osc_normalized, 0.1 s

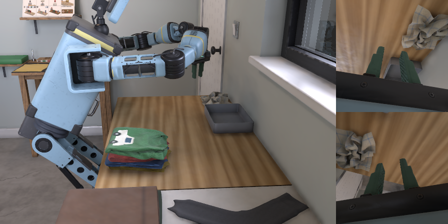R 585 -47 187, 0 16 -99, -91 -40 -7, 30. L 594 129 192, 1 -35 -94, 99 -11 5, 30. Base. Camera 117 -1578 602, 19 91 -36, 98 -20 0

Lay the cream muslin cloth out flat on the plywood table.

[0.000, 0.000, 0.000, 0.000, 0.000, 0.000, 0.46, 0.000, 0.000, 0.000, 0.000, 0.000, 0.000, 0.45, 0.009, -0.029, 0.028]
